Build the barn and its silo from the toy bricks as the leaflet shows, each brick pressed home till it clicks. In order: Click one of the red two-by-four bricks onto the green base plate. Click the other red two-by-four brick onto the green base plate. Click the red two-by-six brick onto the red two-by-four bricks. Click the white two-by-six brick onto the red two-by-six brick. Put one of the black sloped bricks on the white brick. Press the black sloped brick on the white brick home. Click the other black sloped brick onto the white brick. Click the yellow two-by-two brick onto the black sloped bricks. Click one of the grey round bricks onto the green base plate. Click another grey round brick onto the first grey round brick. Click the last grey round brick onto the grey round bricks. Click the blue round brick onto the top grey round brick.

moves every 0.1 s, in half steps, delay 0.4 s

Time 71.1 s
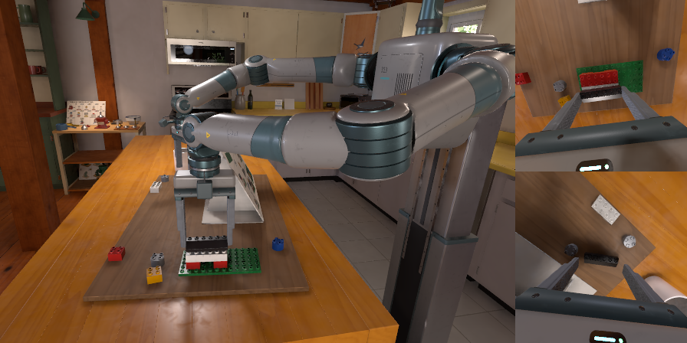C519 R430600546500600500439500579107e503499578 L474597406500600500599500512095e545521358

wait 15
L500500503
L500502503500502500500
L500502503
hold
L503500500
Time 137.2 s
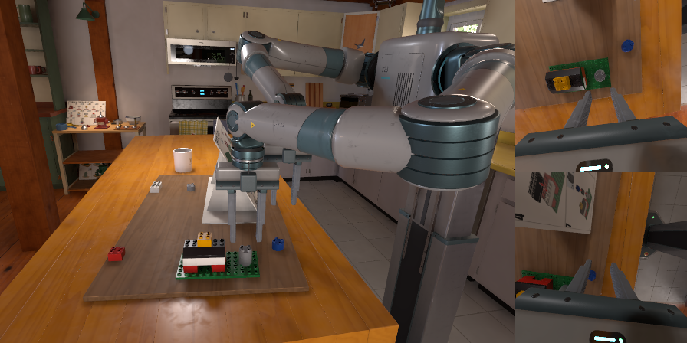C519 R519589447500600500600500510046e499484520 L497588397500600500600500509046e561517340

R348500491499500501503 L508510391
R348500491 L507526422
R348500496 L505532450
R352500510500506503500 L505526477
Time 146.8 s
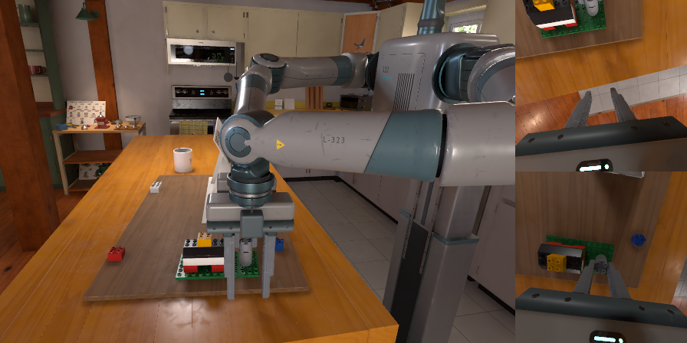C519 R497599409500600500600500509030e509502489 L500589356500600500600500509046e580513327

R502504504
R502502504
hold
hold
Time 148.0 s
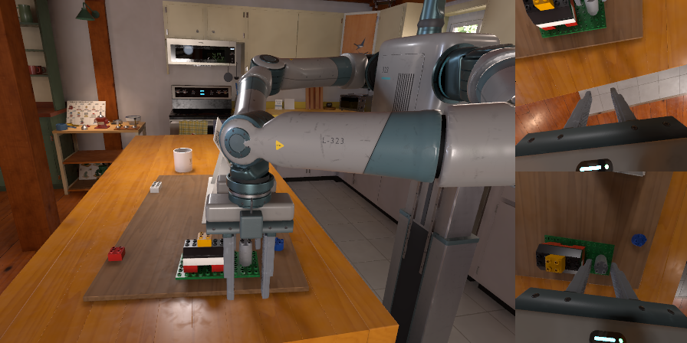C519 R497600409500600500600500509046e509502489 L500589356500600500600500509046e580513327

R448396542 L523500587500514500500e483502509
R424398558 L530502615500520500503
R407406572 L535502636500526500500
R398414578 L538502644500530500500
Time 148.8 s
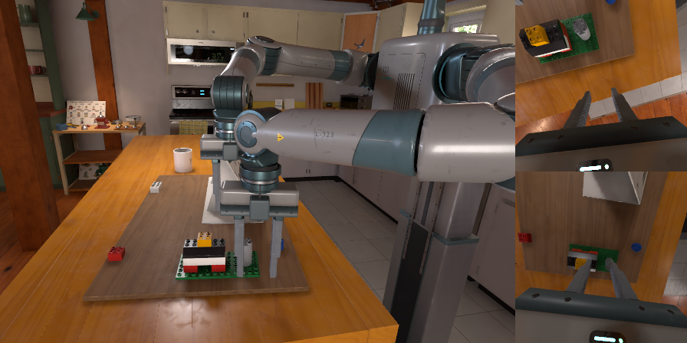C519 R485577417500600500600500509046e505488499 L504589373500600500600500499049e577514329

R437494551501500501500 L538508641500534500500e427518561
R459514536 L537516634501530499500
R481518521 L532526616501524499500
R492510509 L528534597501520499500
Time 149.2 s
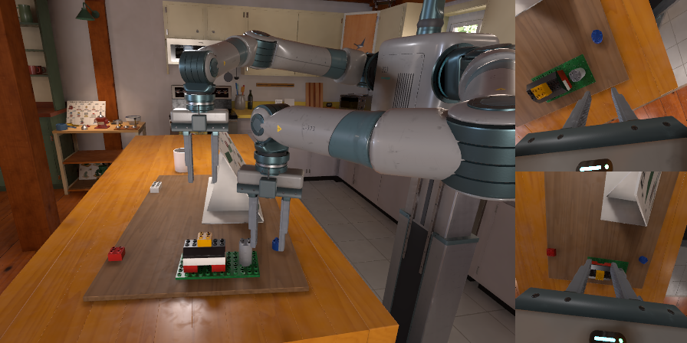C519 R467565430500600499600500509046e502484508 L510590397500600500598500480049e568517335

L520536567500514500500
L513534542501510501500
L509526522
L505516510
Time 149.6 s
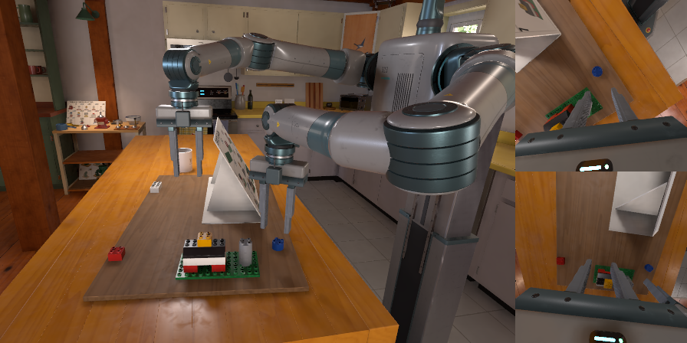C519 R458566437500600500600500509046e501486510 L515593420500600500593500463049e556520346

hold
hold
hold
hold
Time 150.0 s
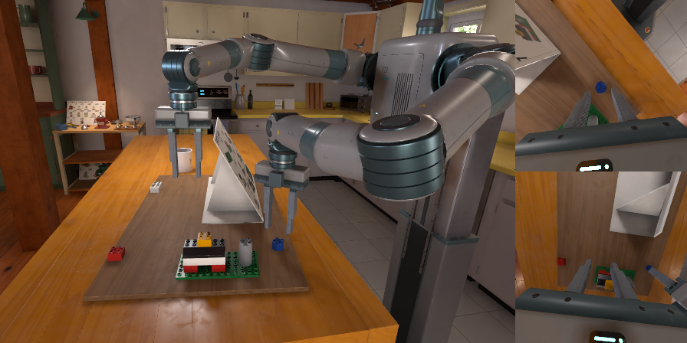C519 R457566437500600500600500509046e501486510 L518599428500600500590500456049e552525351

L502514504
L502530504
L503544503
L500548503
L500542503
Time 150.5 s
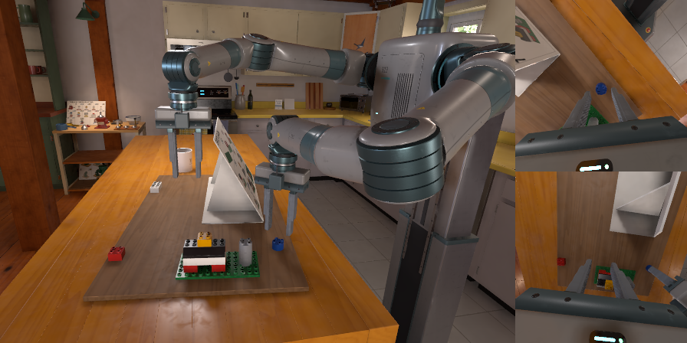C519 R457566437500600500600500509046e501486510 L518600429500600500590500456049e552526351

L501532501
L501518501
L503506503500502500460
L503502503500500500460
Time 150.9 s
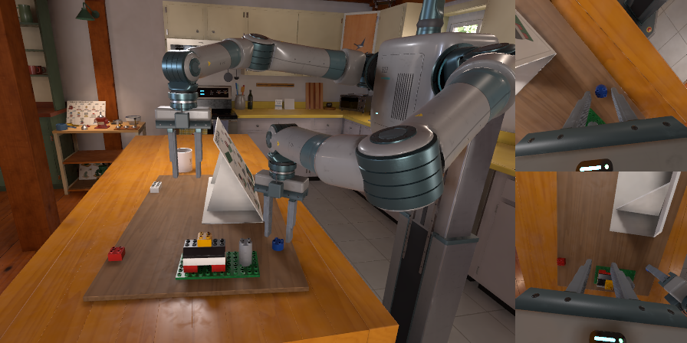C519 R457566437500600500600500509046e501486510 L518606429500600500590500456049e553529352

L502500504500500500460
L502498504500500500490
L503498503500500500490
L501498501500500500490
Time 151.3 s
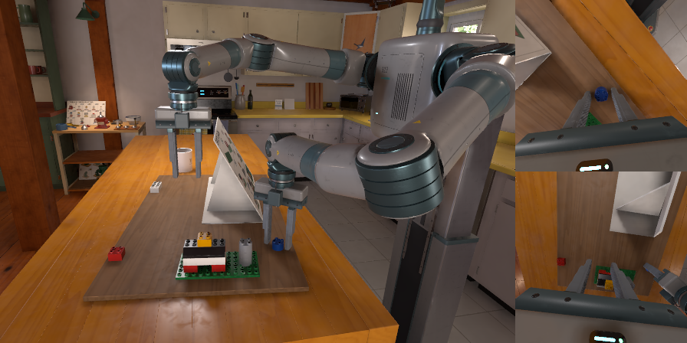C519 R457566437500600500600500509046e501486510 L518611429500600500590500456047e553532353

L501494501
L499472499500494500500
L491446492499486501500
L471418473500470500500
L447404451499454499500
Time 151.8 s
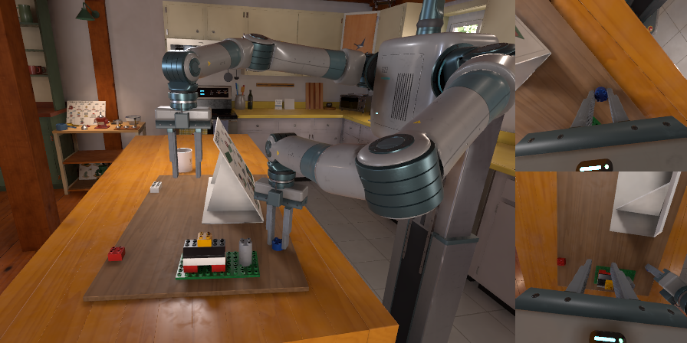C519 R457566437500600500600500509046e501486510 L518611429500600500590500456030e553532353

L425406434499442499500e500438476
L418420424500438500500
L419446428500444500500
L431472436500456500500
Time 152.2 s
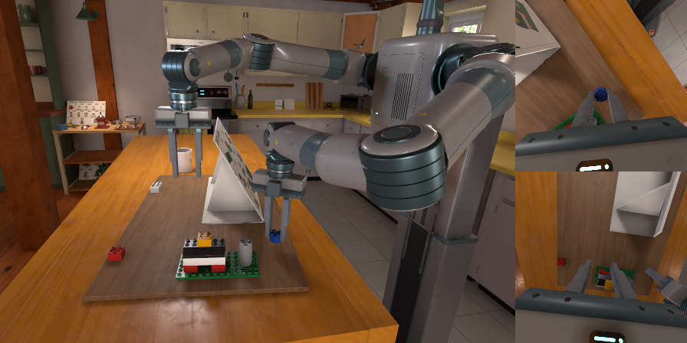C519 R457566437500600500600500509046e501486510 L515602426500600500594501465030e553528351

L454500458499472501500
L475518477499484501500
L493522493499492501500
hold
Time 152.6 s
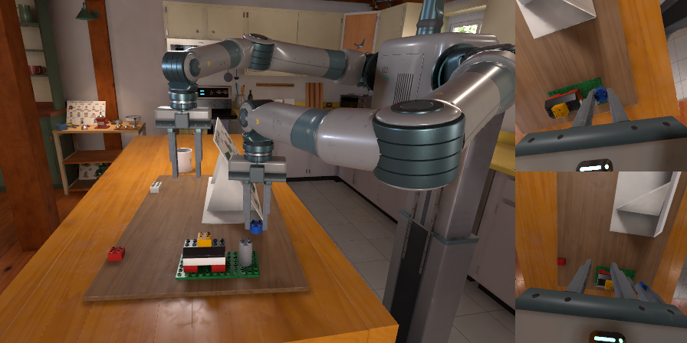C519 R457566436500600500600500509046e501486510 L501590414501600501600499499030e554519347

L500506503
hold
hold
hold
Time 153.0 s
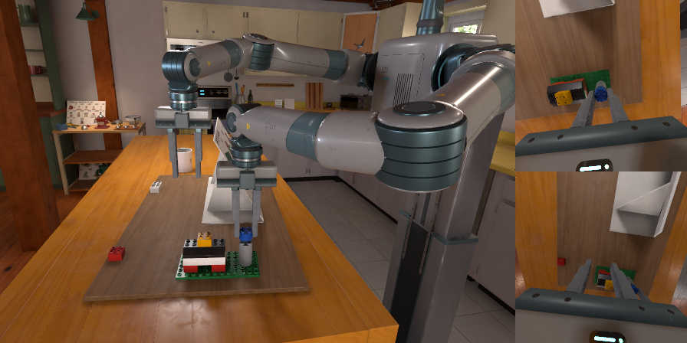C519 R457566437500600500600500509046e501486510 L497592409500600500600500509030e555520347

L503498503
hold
hold
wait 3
L503500503
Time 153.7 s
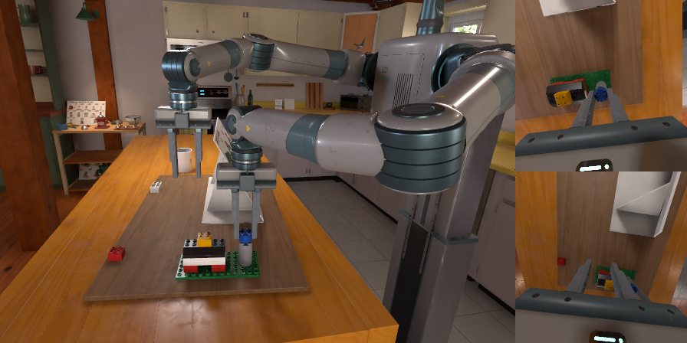C519 R457566437500600500600500509046e501486510 L497593409500600500600500509030e555520347

hold
L503502503
L501502501
L501504501
L501506501
L503510503
L503514503
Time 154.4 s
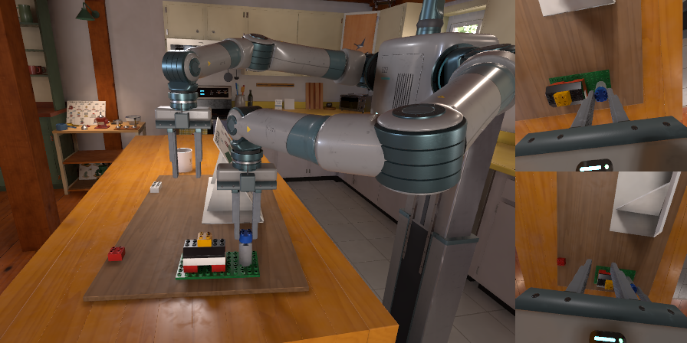C519 R457566437500600500600500509046e501486510 L497593409500600500600500509030e555521347

L503518503
L503520503
hold
L503514503
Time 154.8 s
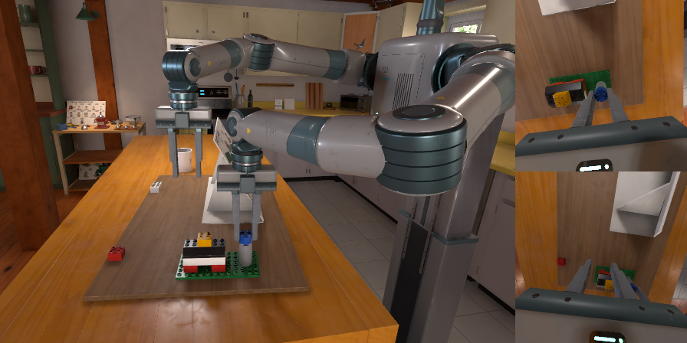C519 R458566437500600500600500509046e501486510 L497594409500600500600500509030e555521347

L503510503
L503504503
hold
R502498504
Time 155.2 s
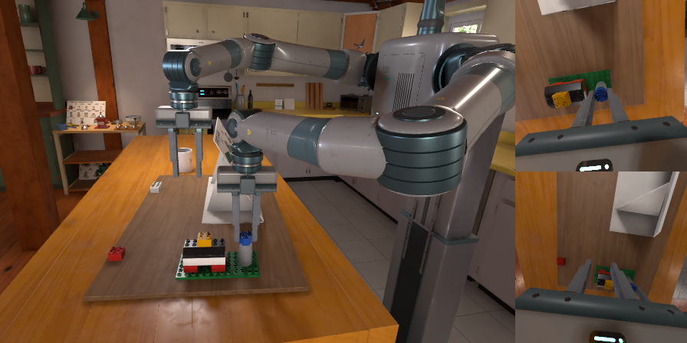C519 R458566437500600500600500509046e501486510 L497595409500600500600500509030e555521347

hold
hold
hold
hold
L503502503500500500516
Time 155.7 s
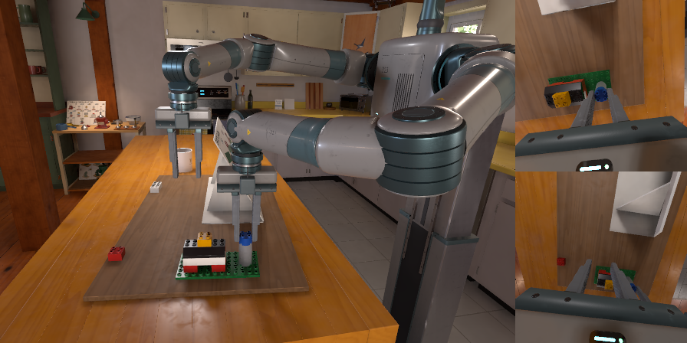C519 R457566437500600500600500509046e501486510 L497595409500600500600500509030e555521347

L503500503
L503498503
L503490503
L503472503
L503452503500500500522
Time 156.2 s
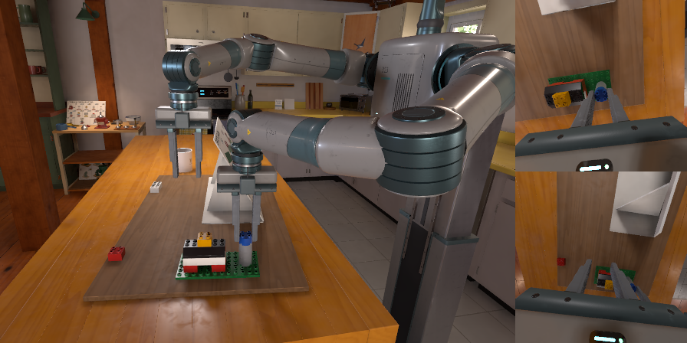C519 R457566437500600500600500509046e501486510 L497595409500600500600500509035e555521347

L512426505
L524408506500500500532
L544396511
L559394513e506446484
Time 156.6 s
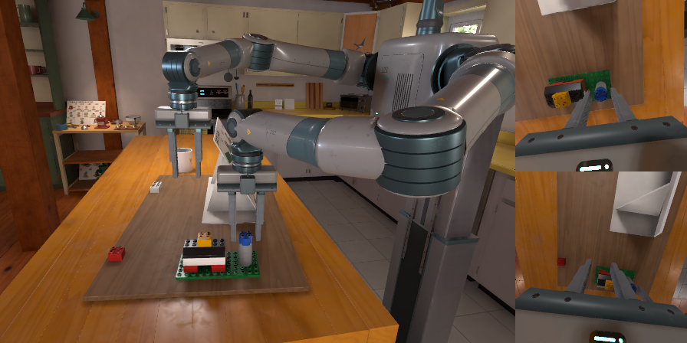C519 R457566437500600500600500509046e501486510 L497594409500600500600500509046e555521347

L567404516e508450486
L566420514e508458488
L556452513499500499500e508474488
L543480510e505492494
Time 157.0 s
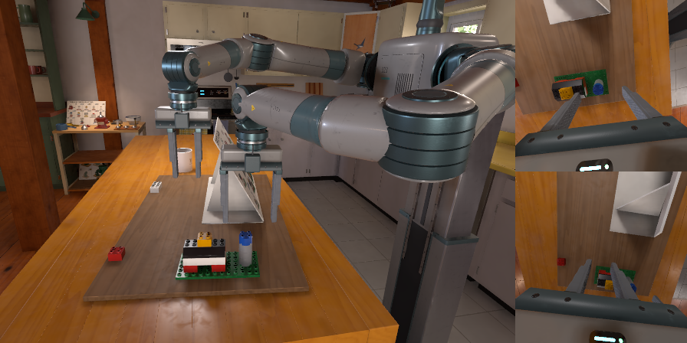C519 R457566437500600500600500509046e501486510 L500580410499600501600501509100e556515345

L526496507
hold
hold
hold
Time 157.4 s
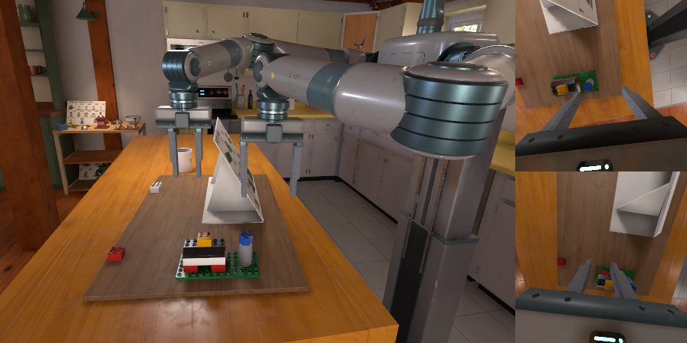C519 R458566437500600500600500509046e501486510 L510566412499600500600501509100e558507341

hold
hold
hold
hold
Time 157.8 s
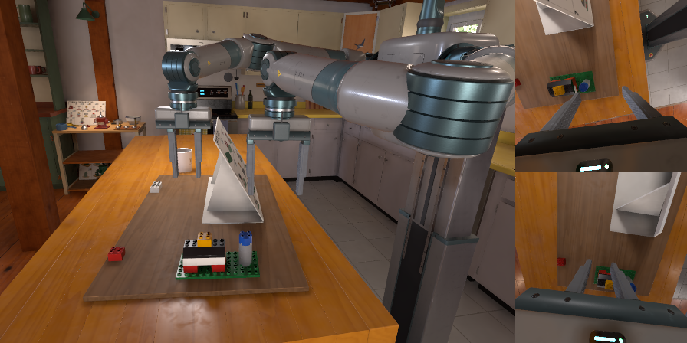C519 R457566437500600500600500509046e501486510 L513566412500600500600500509100e558507341

hold
hold
hold
hold
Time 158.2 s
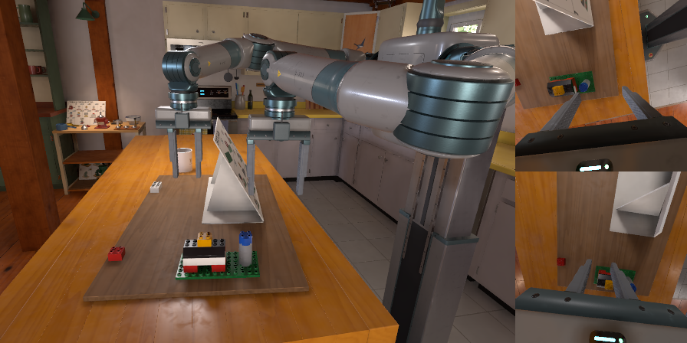C519 R457566437500600500600500509046e501486510 L513566412500600500600500509100e558507341

hold
hold
hold
hold
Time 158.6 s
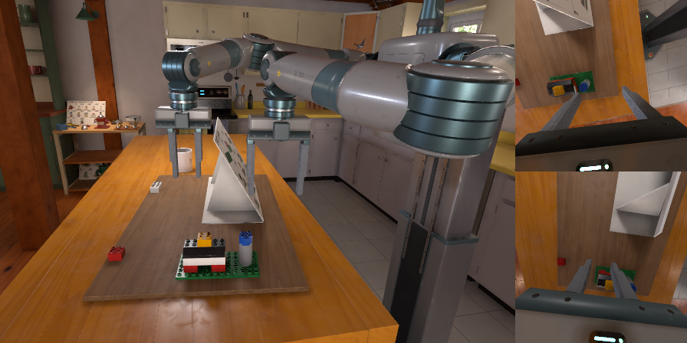C519 R457566437500600500600500509046e501486510 L513566412500600500600500509100e558507341

done
